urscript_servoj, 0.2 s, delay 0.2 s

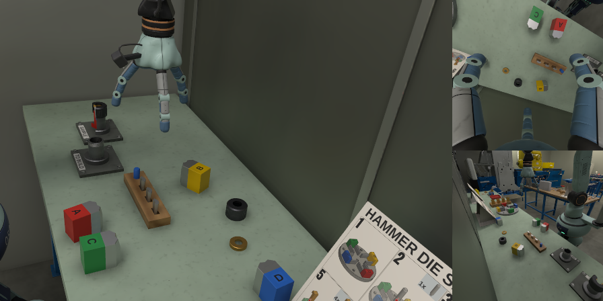R joints 19 0 96 3 76 -110, 389 -127 367, 0 0 -100, 0 100 0, 142, tips 0 -82 147, 71 41 147, -71 41 147. Torso joints 274. Base. Camera 206 -907 728, 36 80 -49, 93 -35 11
servoj([0.3330, 0.0055, 1.6747, 0.0469, 1.3299, -1.9121])
rq_move(0)
set_thumb([0.000, -0.082, 0.147])
set_index([0.071, 0.041, 0.147])
set_middle([-0.071, 0.041, 0.147])
set_torso([0.274])
set_base([0.000, 0.000, 0.0000])

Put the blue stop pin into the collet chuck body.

servoj([0.3350, 0.0045, 1.6756, 0.0476, 1.3297, -1.9142])
set_base([0.019, 0.050, 0.0000])
